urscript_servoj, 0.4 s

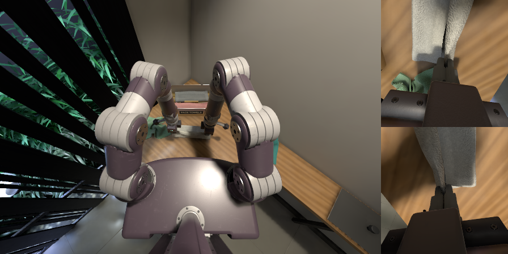R joints -16 45 25 108 -1 2 -69, 368 -102 867, 1 0 -100, 100 -7 1, 6. L joints -16 38 38 97 1 7 -80, 381 99 867, 0 0 -100, -100 7 0, 5. Torso joints 802. Base. Head 0 63. Camera 6 0 1657, 45 0 -89, 0 -100 0
servoj([-0.2758, 0.7802, 0.4362, 1.8898, -0.0128, 0.0266, -1.2112]) # right
rq_move(239) # right
servoj([-0.2729, 0.6656, 0.6572, 1.6864, 0.0221, 0.1282, -1.3929]) # left
rq_move(242) # left
set_torso([0.802])
set_base([0.000, 0.000, 0.0000])
set_head([0.0025, 1.0985])

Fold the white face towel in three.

servoj([-0.2423, 0.8501, 0.3922, 1.7797, -0.0094, 0.1066, -1.2484]) # right
rq_move(236) # right
servoj([-0.2545, 0.7560, 0.6020, 1.5658, 0.0105, 0.2107, -1.4008]) # left
rq_move(252) # left
